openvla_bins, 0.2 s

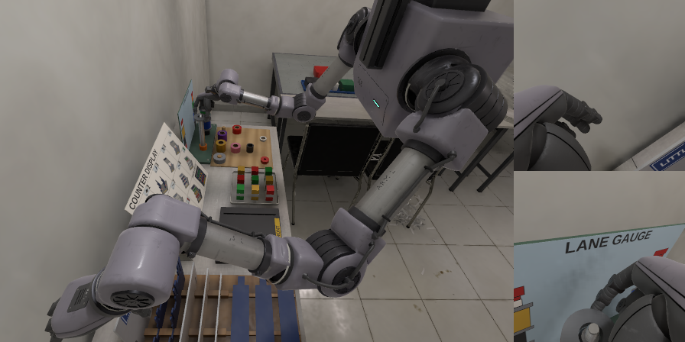R -250 -248 1153, -31 84 45, -65 -53 54, 35, tips 15 11 125, 23 77 126, 5 45 63, -12 42 56, -28 39 51. L -251 238 435, -7 72 69, 100 4 6, 96, tips 15 12 123, 26 -105 124, 5 -106 125, -16 -106 122, -40 -102 103. Base. Camera 1633, 7 -73 -68

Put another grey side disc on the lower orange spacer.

126 151 149 128 128 128 52 128 128 128 128 128 128 128 128 128 128 128 128 128 128 128 128 128 128 128 128 128 255 128 128 128 128 128 128 128 128 128 128 128 128 128 128 128 128 128 128
